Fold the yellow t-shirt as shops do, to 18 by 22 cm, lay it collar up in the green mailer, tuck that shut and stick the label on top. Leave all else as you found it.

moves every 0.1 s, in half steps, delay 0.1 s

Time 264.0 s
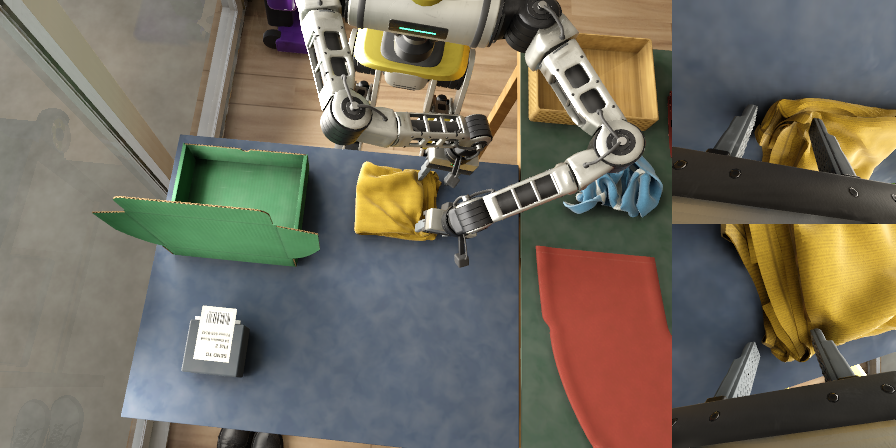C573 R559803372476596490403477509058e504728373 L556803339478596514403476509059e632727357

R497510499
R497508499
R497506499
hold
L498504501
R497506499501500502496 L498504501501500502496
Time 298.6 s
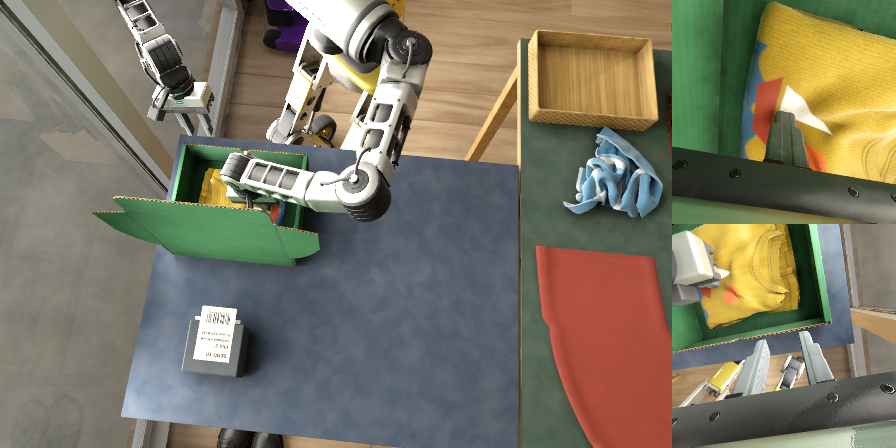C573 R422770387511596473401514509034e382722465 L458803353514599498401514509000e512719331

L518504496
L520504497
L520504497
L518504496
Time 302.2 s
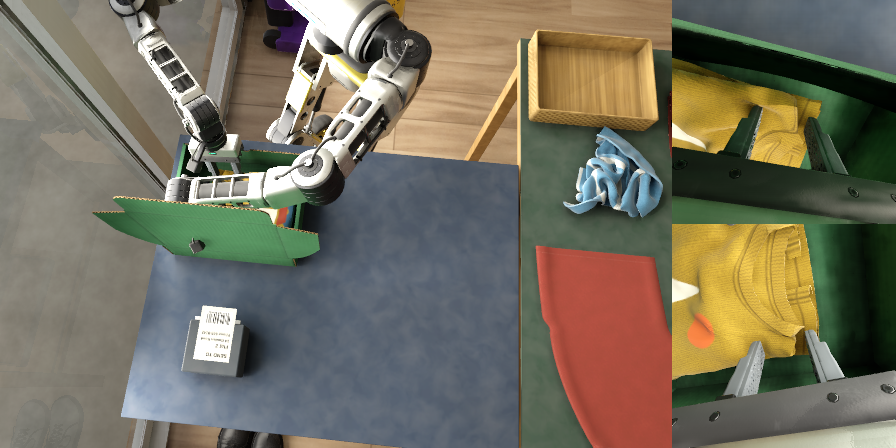C573 R433800372508596475401510509046e390736446 L428802339511599498401511510048e491726341

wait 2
R500500500500500500492 L500500500500500500490
L500500500500500500490
L500500500500500500490
hold
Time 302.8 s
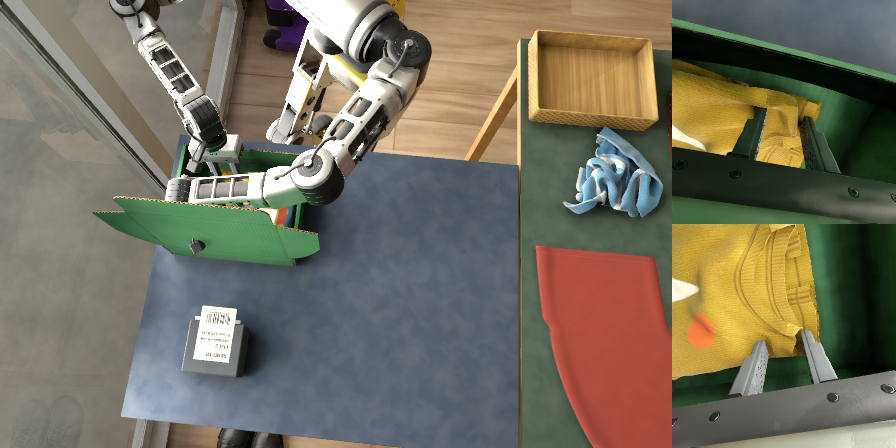C573 R433800372508596475401510509039e390736446 L428802339511599498401511510038e491726341

R500500500500500500492 L500500500500500500492
hold
hold
hold
R500500500500500500492 L499500498500500500492
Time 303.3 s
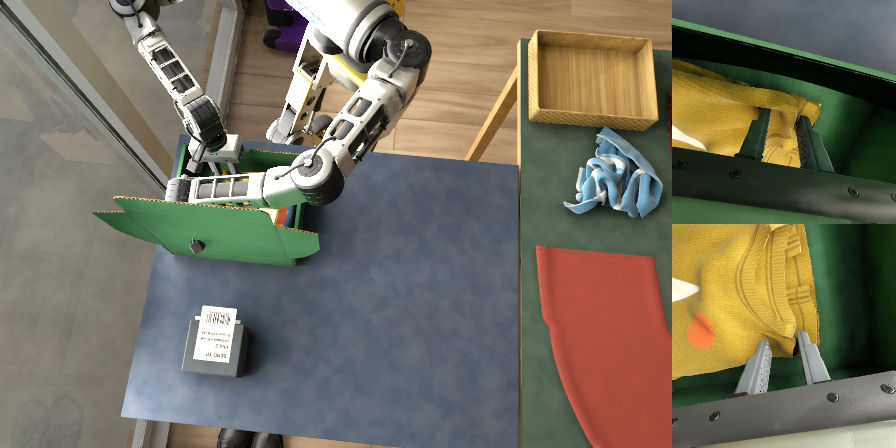C573 R433800372508596475401510509031e390736446 L428802339511599498401511510030e491726341

hold
L500500500
hold
R500500500500500500492 L500500500500500500492
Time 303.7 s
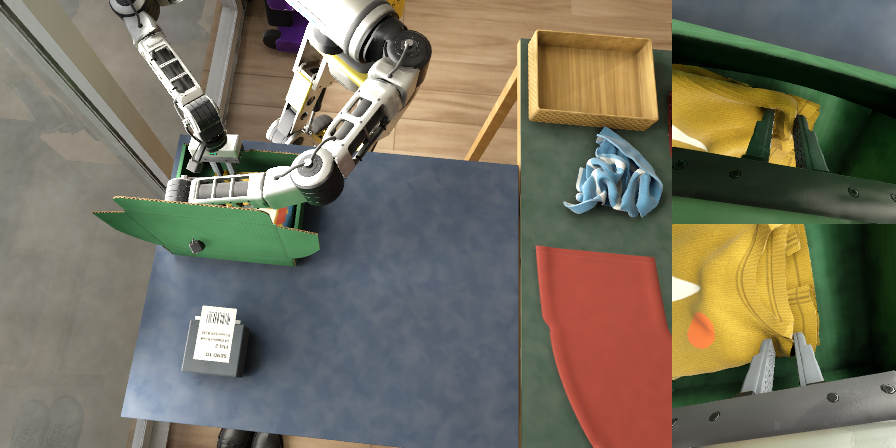C573 R433800372508596475401510509023e390736446 L428802339511599498401511510022e491726341

hold
hold
hold
R500500500500500500494 L500500500500500500494
hold
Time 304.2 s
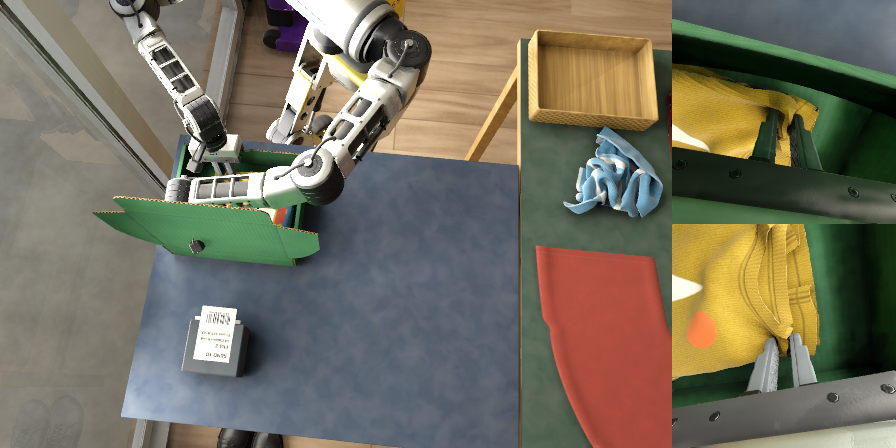C573 R433800372508596475401510509008e390736446 L428802339511599498401511510007e491726341

hold
hold
R500500500500500500495 L500500500500500500495
hold
hold
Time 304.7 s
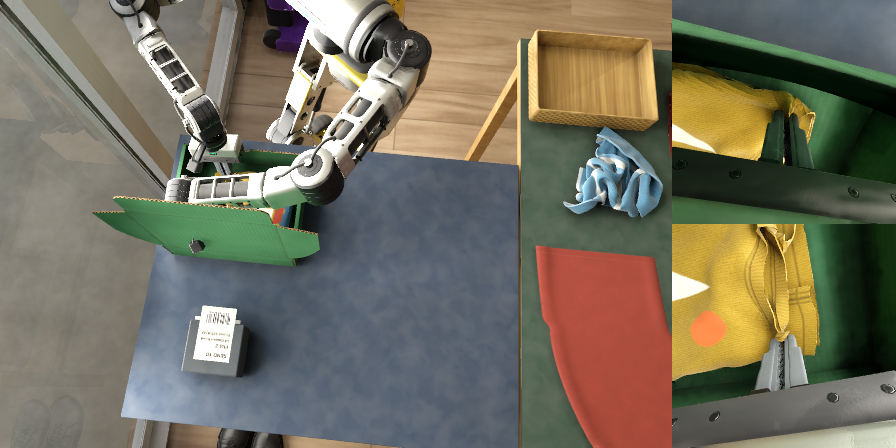C573 R433800372508596475401510509004e390736446 L428802339511599498401511510004e491726341

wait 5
R500498500 L500498500
R500496500501500497500 L500496500499498498500
R498492501501500496500 L498492501499498496500
R496490501500500494500 L498488501498500494500
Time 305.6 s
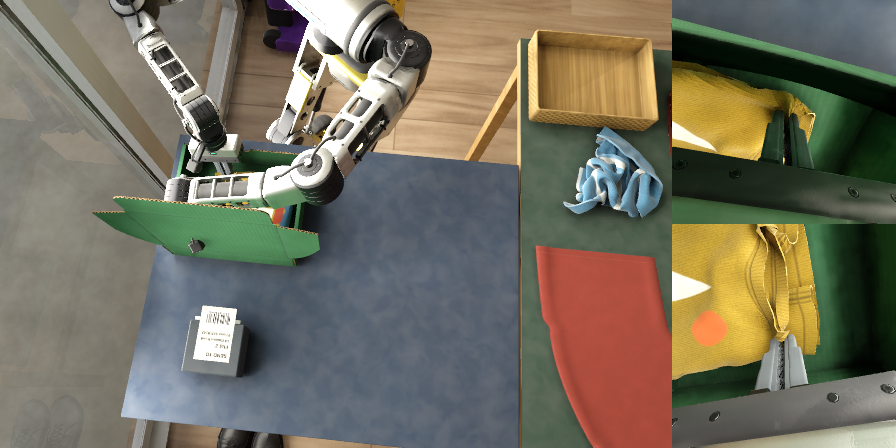C573 R433800372509596475401511509004e390736446 L428801339512599498401512509004e491726342

R496488499499500492500 L496486501498500494500
R494490500499502490500 L496488501499500492500
R492492501499502490500 L494490500499500490500
R490492501499500490500 L490490501499500490500
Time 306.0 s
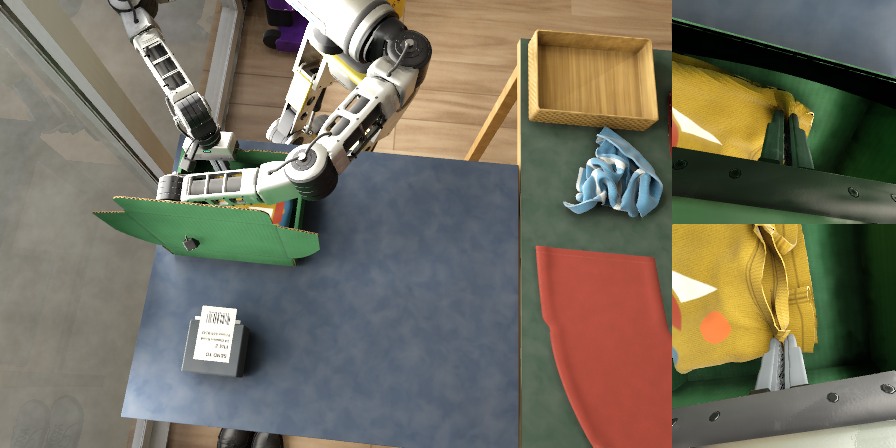C573 R432798372514596474402517509004e389736449 L428799339517598497402517509004e488725344

R487492500500500489500 L488492502499500490500
R484494502500500489500 L488494502499500490500
R484494502499500490500 L486494503499500490500
R484496502499500490500 L486494503499500490500
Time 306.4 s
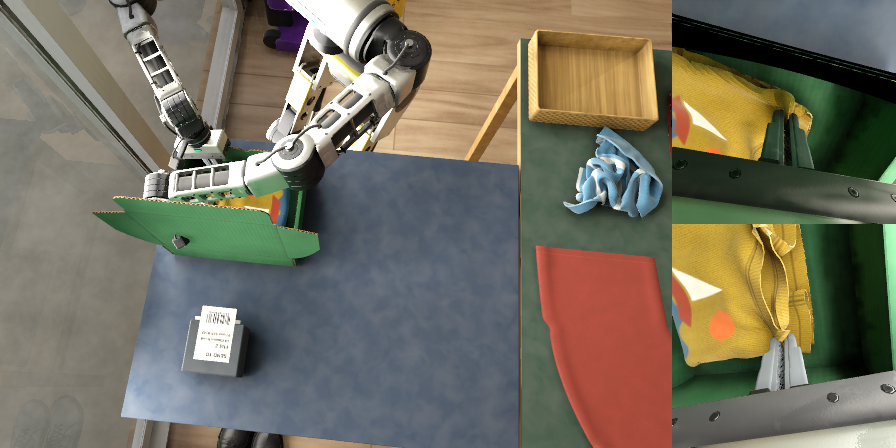C573 R429796373522594474404525509004e388737452 L425797339524597496403524509004e482726349

R484498502499500490500 L485496501499500490500
R485498501499500492500 L485498501499500492500
R488498502500500494500 L488500502500500494500
R489498504500500494500 L491498503498500494500
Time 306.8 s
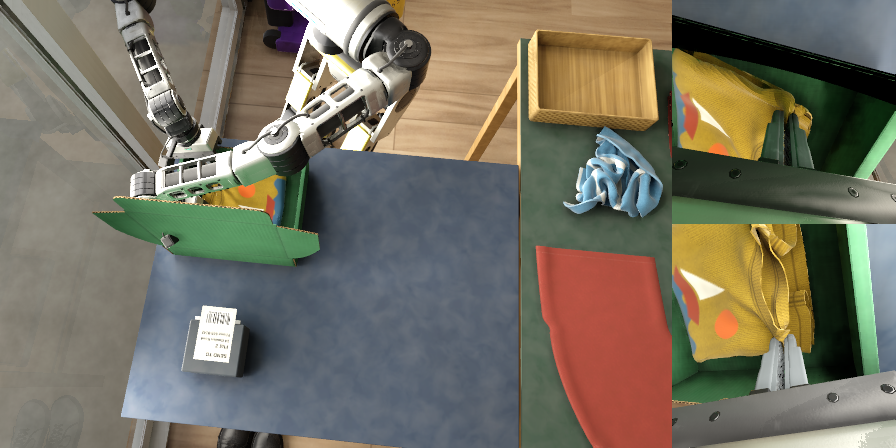C573 R425795373528592473405531509004e386738455 L422796340531595496405531508003e475728357

R491500503 L492500503498500494500
R494500500499500496500 L494500502
hold
hold
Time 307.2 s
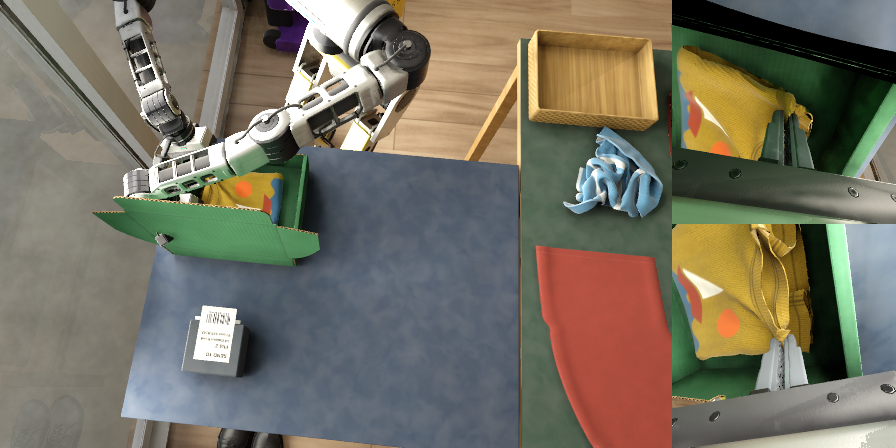C573 R424795373531591473406534509004e386739457 L421796340533594495406534508003e470731365

R498500501
hold
hold
R500506500501500504500 L499506498501500504500
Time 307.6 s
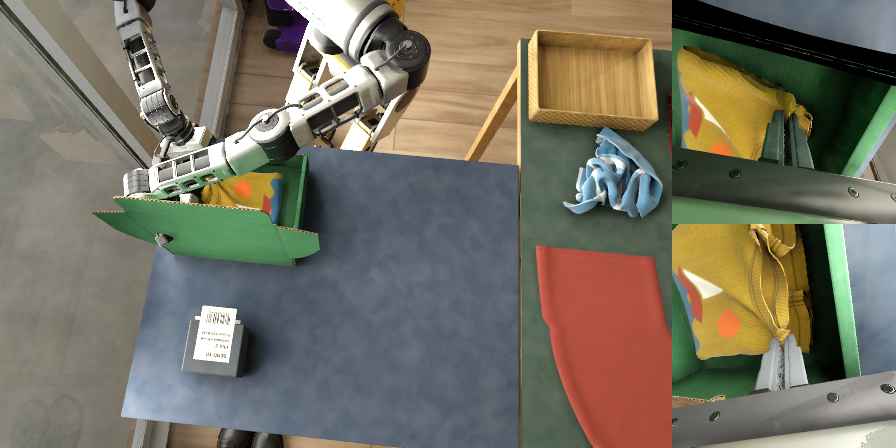C573 R424795373531591473406534509004e386739457 L421796340533594495406534508003e470731365

R498512501501500510521 L497512499503500508521
R494510502502500512500 L494508500502500512500
R490498501500500513517 L490498501502500512517
R487478505502500512500e496474499 L486476503501500510500
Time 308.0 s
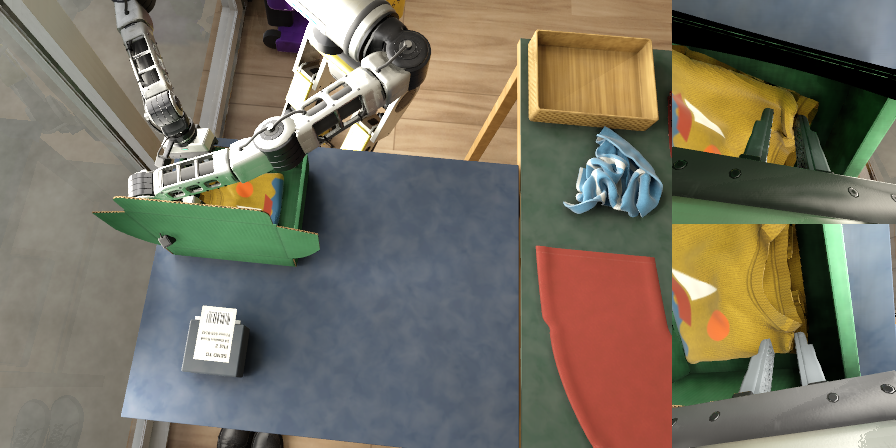C573 R423797374525593474404528509026e386738456 L420798340528596496404528509025e473730361

R485458505501500508500e494464500 L484458503501500508500
R489446506500500506500 L490446501500500506500
R496446508502500506500 L498446501500500506500
R500446506502500506500 L503448503500500506500
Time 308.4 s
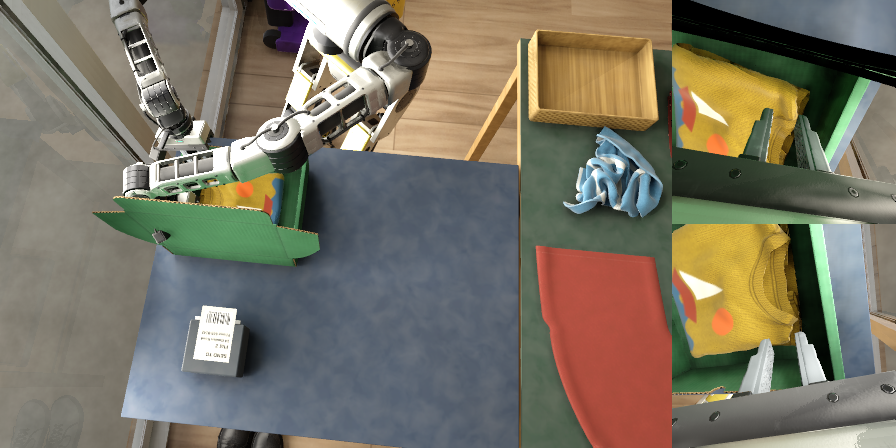C573 R420788375519595474403522509026e385732456 L417789340522597496403522509025e475725357

R500450506500500506500 L506450506502500506500
R500460506 L511456507502500506500e527458476
R500470506501500504500 L513464506500500506500e531464474
R503480508 L521472505500500506500e536470470
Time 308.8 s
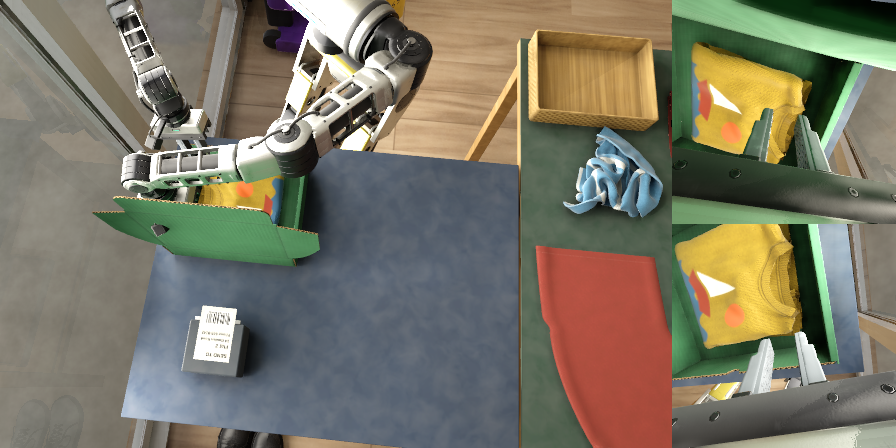C573 R420778376515595474402518509026e384727457 L419779341517598497402517509025e480717352

R503486508 L527476503500500506500
R501490508498500501500 L535478503500500506500
R501490508 L539478503501500508497
R503492508 L546480503501500508500
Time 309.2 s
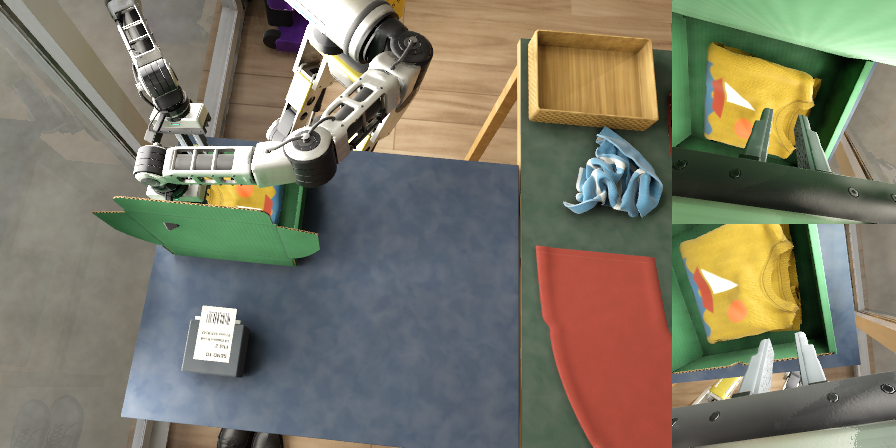C573 R421775378514596474402517509026e384725458 L425774342512599496401512509025e489711345

R502492506 L550482504500500506500
R503492508501500502500 L554486502500500506500
R501492508 L556486502498500507500
R501494508 L558486503500500506500
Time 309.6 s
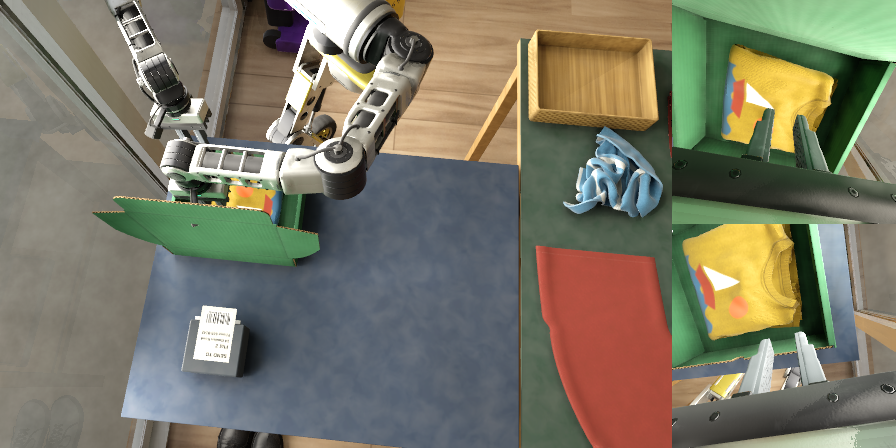C573 R421773379513596474402516509026e384724459 L436770343506600496401507509022e502706338

R501496508498500501500 L556488504500500506497
R503496508 L554490502500500506500
R501494508 L552490503500500506500
R501494508 L550492504500500506500
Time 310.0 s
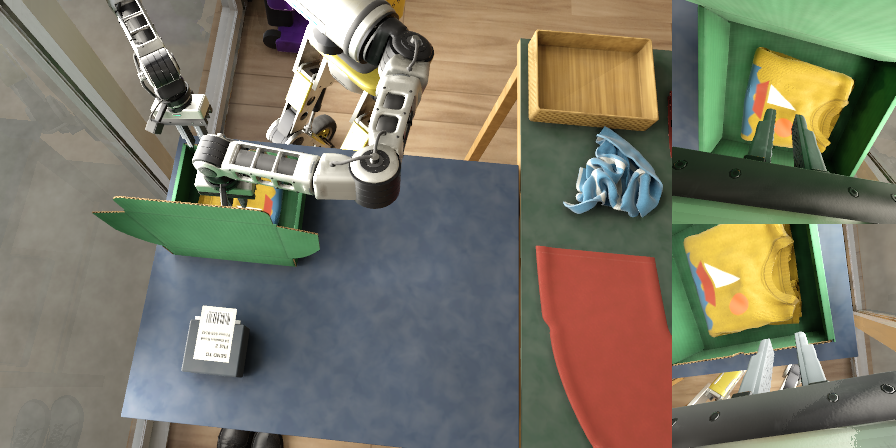C573 R421772381513596473402516509026e383723461 L449767344500600495400501509019e519704332

R501494510 L549494502499500504497
R501494510501500502500 L549494502499500503500
R501494510 L547494502499500503500
R501496510 L547494502499500504500
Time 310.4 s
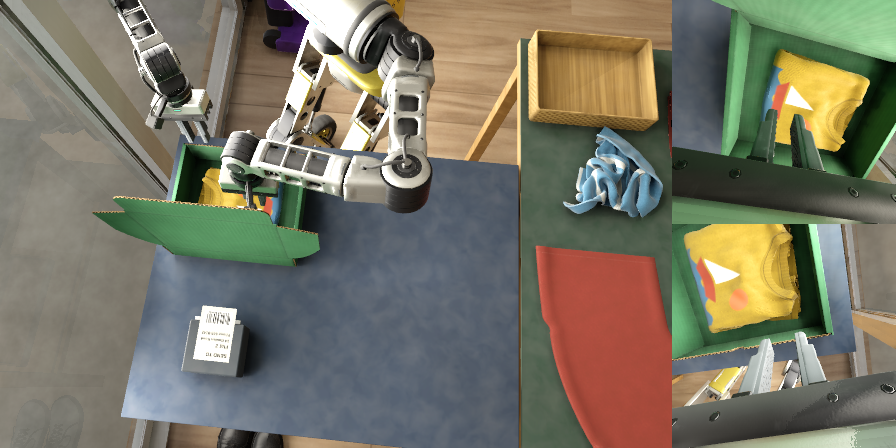C573 R421771383512596473402515509026e383723462 L458766344497600494400498509016e529704331

R501496510 L549494502498500505496
R500496511 L549496502498500505500
R500496511501500502500 L547496502499500504500
R501496508 L543498502e551502506
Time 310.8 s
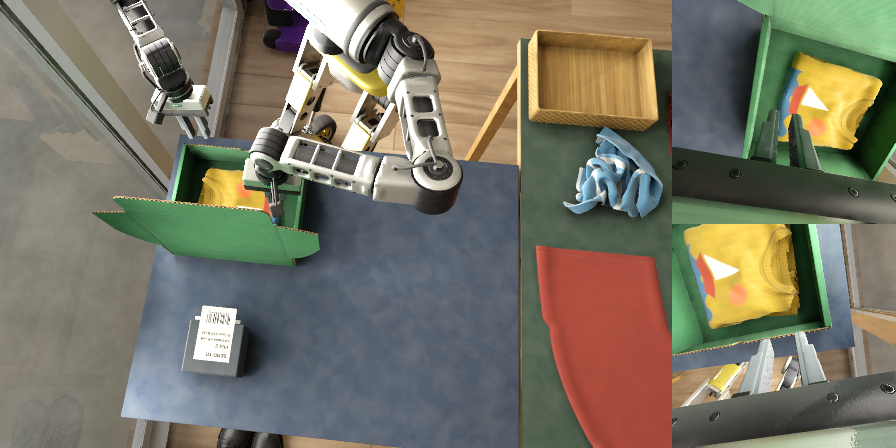C573 R422770385512596473402515509026e382722464 L469765345493599493401494509012e541706331

R501498508 L539498501499500503500
R500498506 L530498502
R499500504 L522500501500500500503
L511500500500500500500
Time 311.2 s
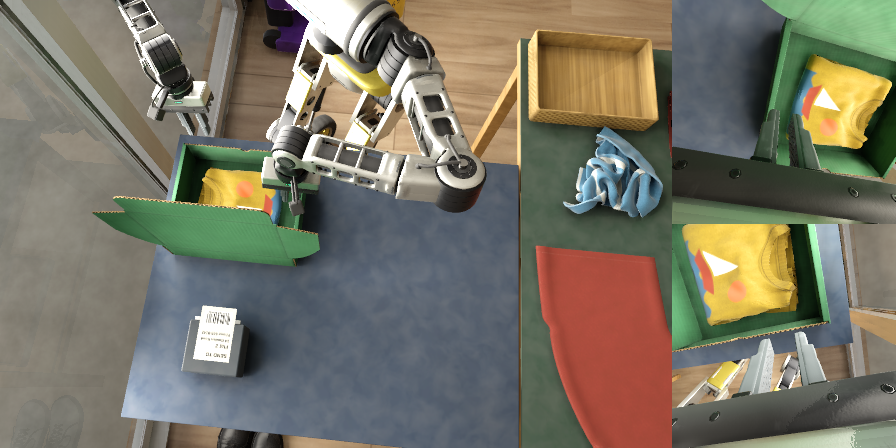C573 R422770387511596474401514509026e382722465 L476764345491599492401492509014e551707332

L503500501500498500494
hold
L500500500500500500500
hold
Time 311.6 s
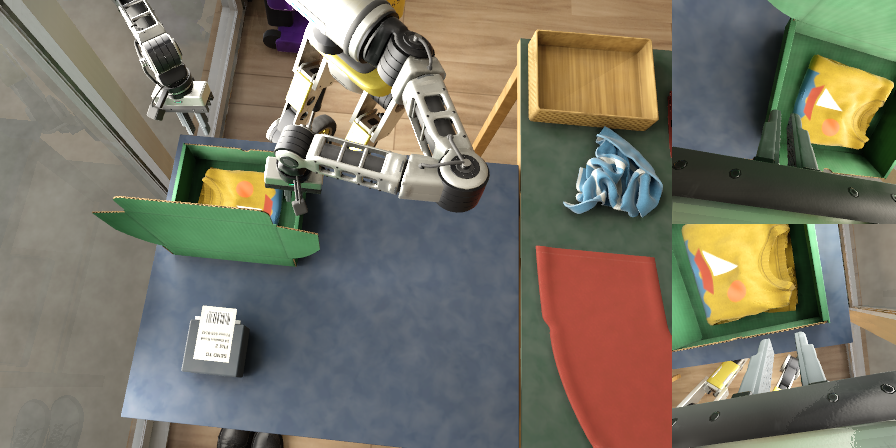C573 R422770387511596474401514509026e382722465 L477764345491599492401492509009e552707332

hold
hold
R501498497498496501503 L496502501
R502498495499490503508 L494506502502500499500
R501496491499484503500 L492508503
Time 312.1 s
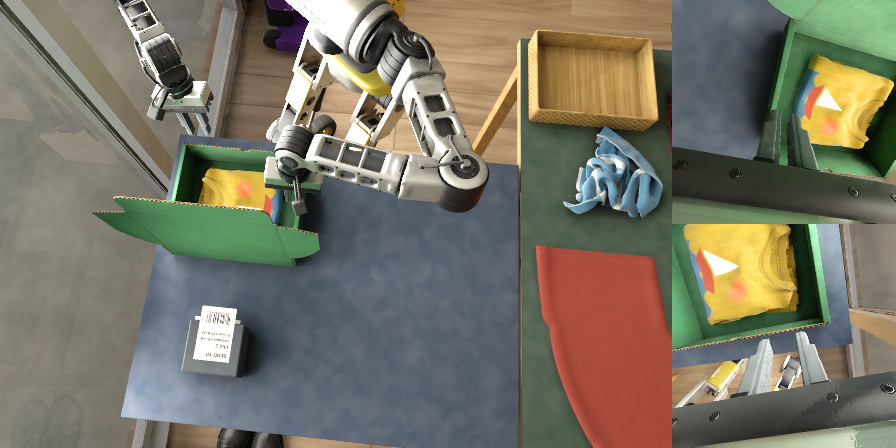C573 R422769387511596473401514507034e382722465 L477765345491599492401491509009e552707332

R502496487501480502507 L492510503501500497500
R503496484499474504500 L489512504501500497500
R502496482499472504508 L487514505503500497503
R502496480499470504500 L487514505503500497503
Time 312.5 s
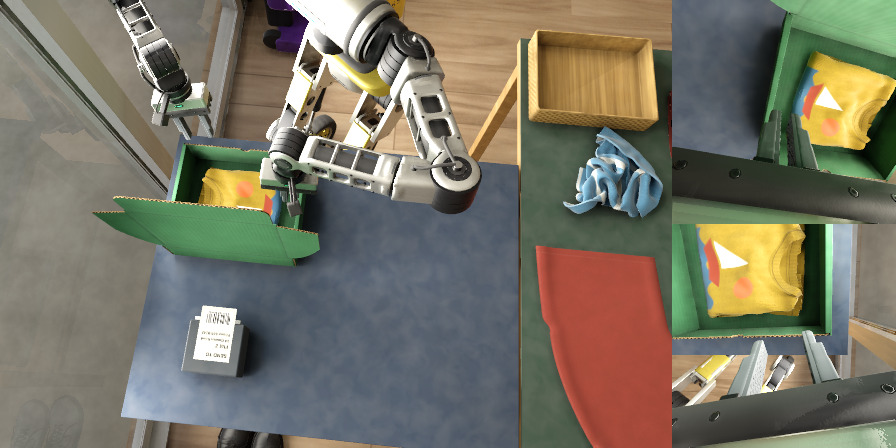C573 R422769384513596475401511491049e383722462 L475767346492600494401493509010e549707331

R503498480499470504506 L487516505501502497495
R503500480498470505500e507494478 L487516505501502497500
R503500480497470503506 L485514505501500497500
R503502480499470503500 L485514505
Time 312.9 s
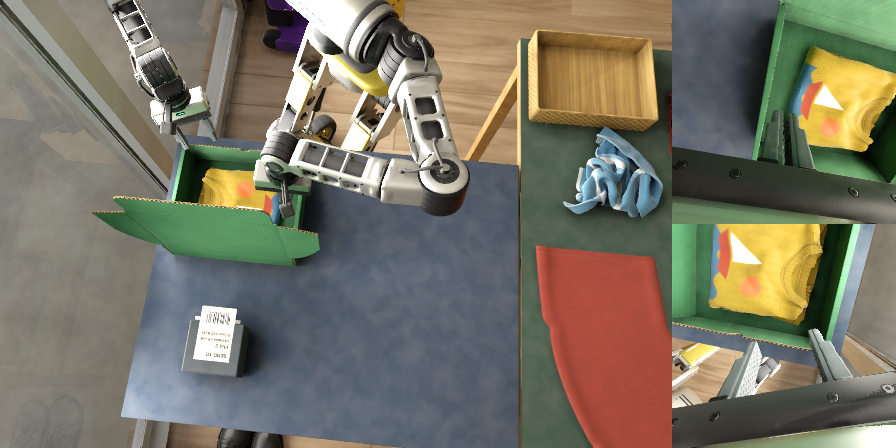C573 R423768380515596478405508469061e384721458 L472770347495600495401495510004e544708331

R503504480499470503506 L487514505501500497500
R503504478499470503500 L487514505503500497500
R505504477498470501506 L485514505501500497505
R505506477498470501500 L484516503501500497505
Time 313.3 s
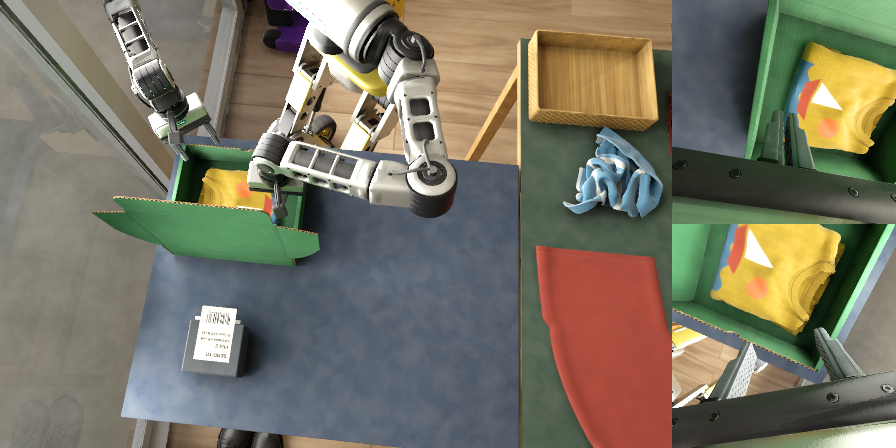C573 R424769375519596481414506449073e386722453 L469773348497600497400497509005e540708330

R505506477499470503506 L486516503502500499491
R505508477499470503500 L487516505502500499500
R507508476499470503506 L487516505501500497500
R505510477497470503500 L487518505
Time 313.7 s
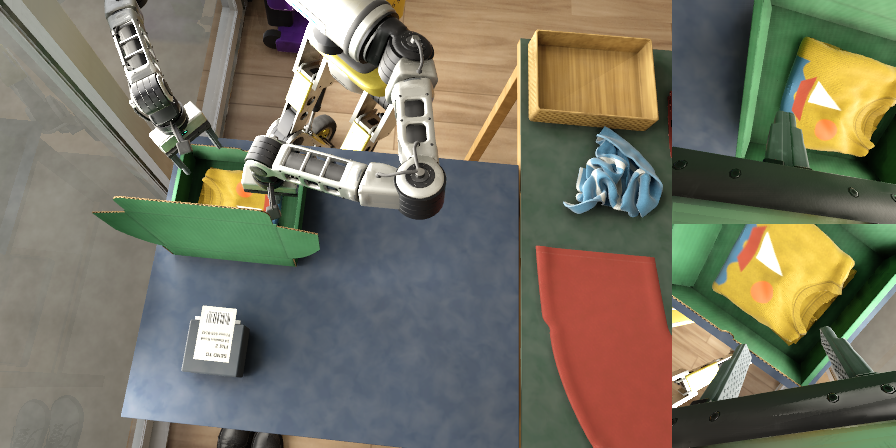C573 R425771370521596484428505431085e388724447 L466777349498600498400498509000e535709330

R505510477497470503505 L489518504501500497500
R507510476498470501500 L489518504
R508512474497470499506 L487520505501500497500e479498501
R507516472497470499500 L487520505501500497500
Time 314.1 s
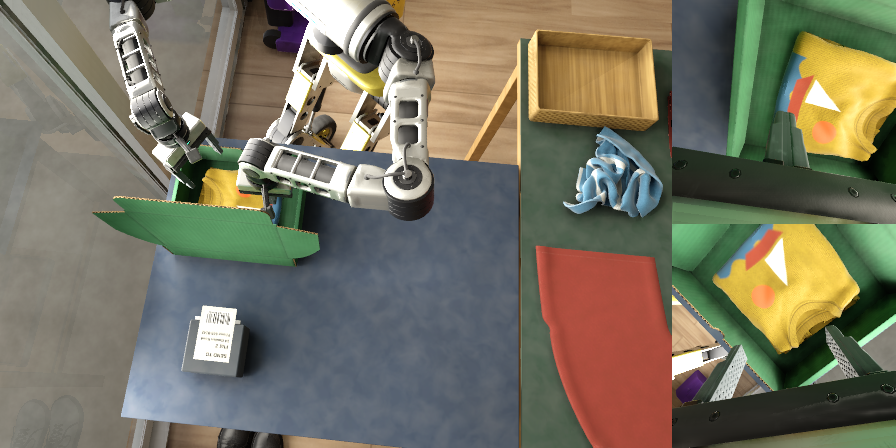C573 R426773365524596488446503416096e392725441 L463781350500600498400500509000e531710329

R507518472497470499505e522504471 L487520505501500497500
R507520472499470498500 L487524505
R508524474499470498506 L488526502501500497500
R509530478497470499500 L490526501
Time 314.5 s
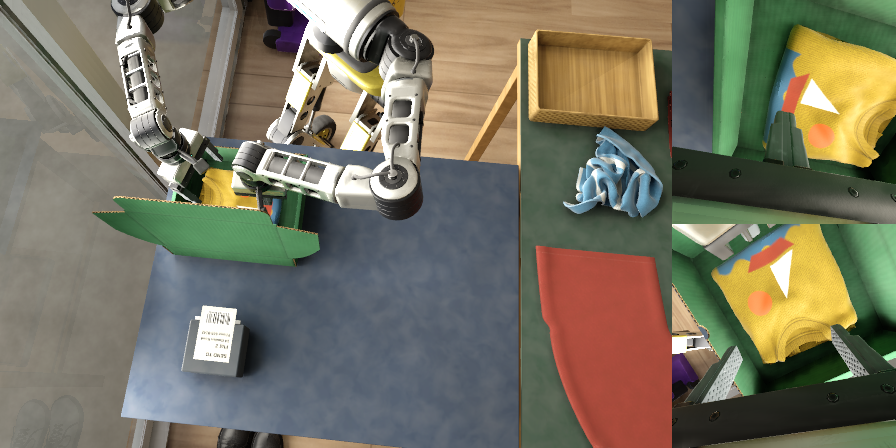C573 R428777359527596493466503406107e397727435 L460786351502600499400502509000e526710329

R508528480496472499500 L490526501
R510532486498478501500 L494532502500500500500
R509536490498482501500 L496534501
R508538493498488501500 L498536501
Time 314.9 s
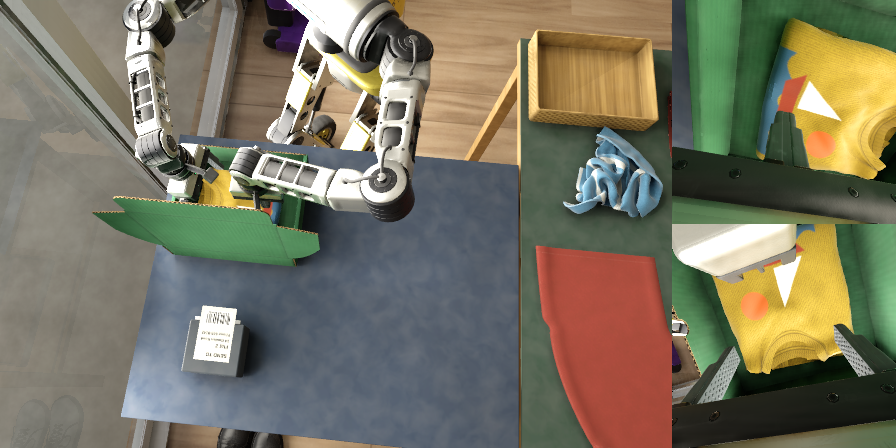C573 R430784356529596497486502401106e403731428 L459793351503600500400503509000e522714330

R506536494496492501500 L498534501500500500500
R505530496 L498528501
R504522499498496501500 L498518501
L500510500
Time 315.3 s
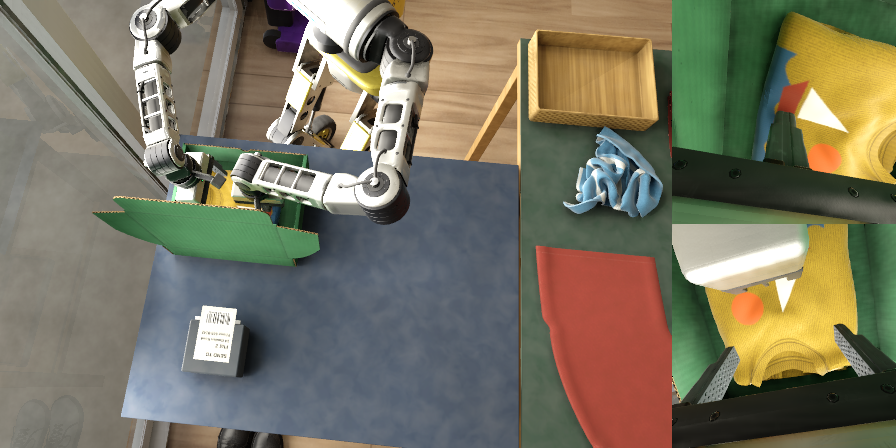C573 R431790355529596497490500401106e404734428 L458798351503600500400503509000e520717329

hold
hold
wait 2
R500500500 L500506500
L500512500
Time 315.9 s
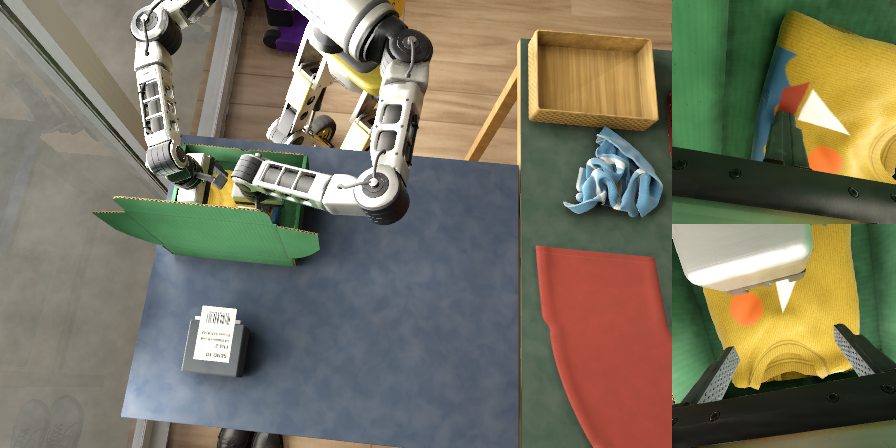C573 R431791355529596497491500400106e404735428 L458799351503600500400503509000e520718329

L500516500
L500516500
hold
L500504500
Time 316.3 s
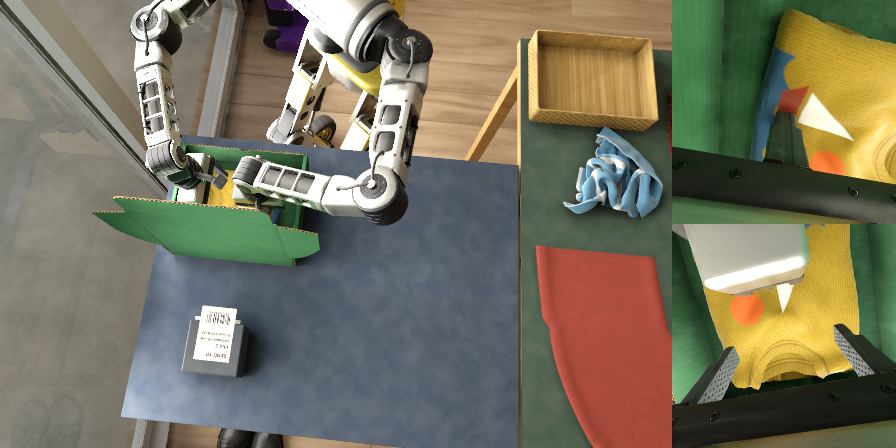C573 R431791355529596497491500400106e404735428 L458802351503600500400503509000e519719329

hold
L500502500
L500504500
hold
L503502501
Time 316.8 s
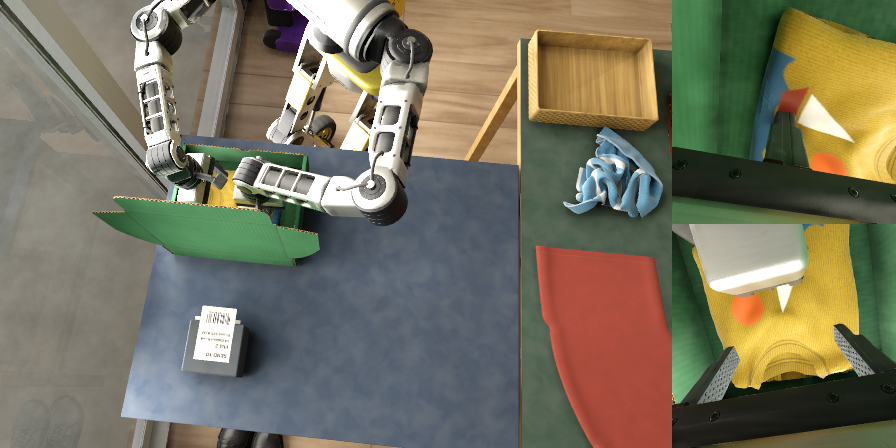C573 R431791355529596497491500400106e404735428 L458803351503600500400503509000e519720330

L504502501
L506502500
L508502499
L510504499
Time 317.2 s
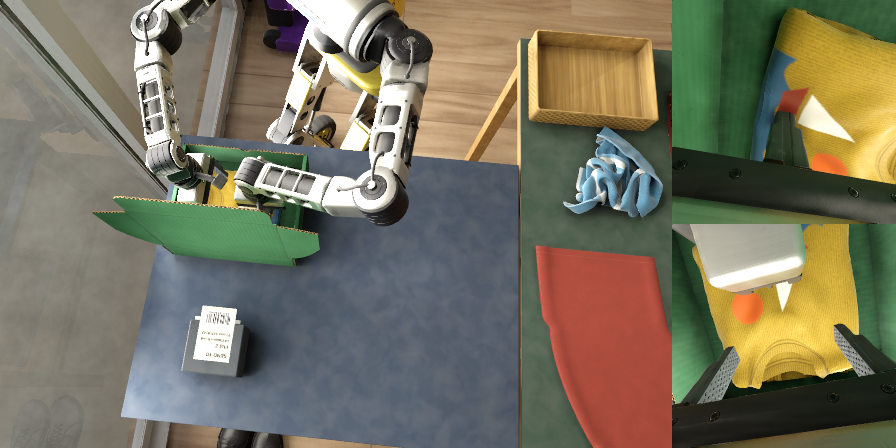C573 R431791355529596497491500400106e404735428 L459803351503600500400503509000e520720329

L510504499
L510502499
L510502499
L506504500
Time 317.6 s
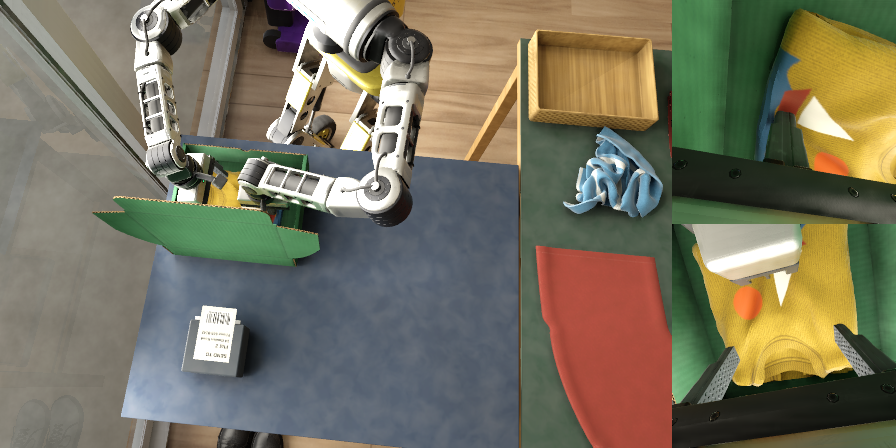C573 R431791355529596497491500400106e404735428 L461803351503600500400503509000e522720329

hold
hold
hold
R502502499 L502504499
R504504499
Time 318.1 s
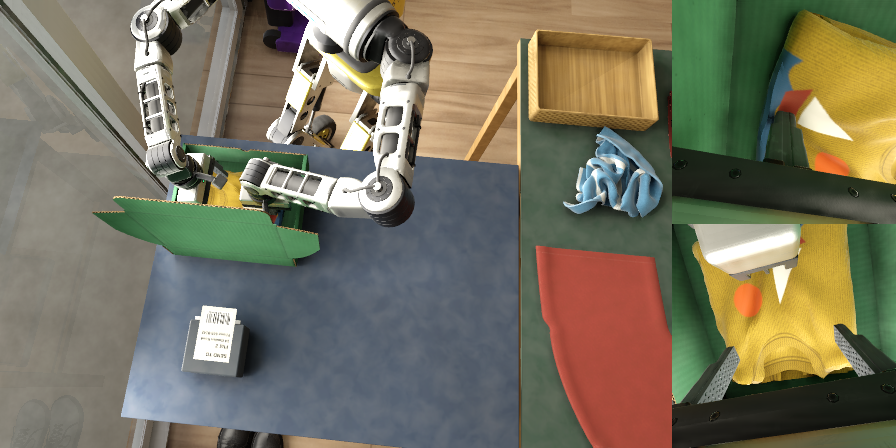C573 R431791355529596497491500400106e404735428 L461804351503600500400503509000e522720329

R506508500
R506510500
R509512501
R510512499501500497500 L502506499
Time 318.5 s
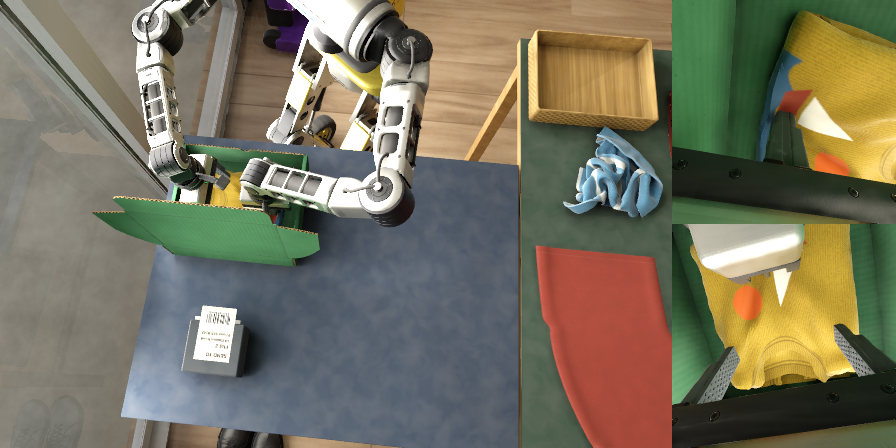C573 R432793355528596497491500400106e405736427 L461804351503600500400503509000e522720329

R510514499
R508514499
R506514500
R506514500
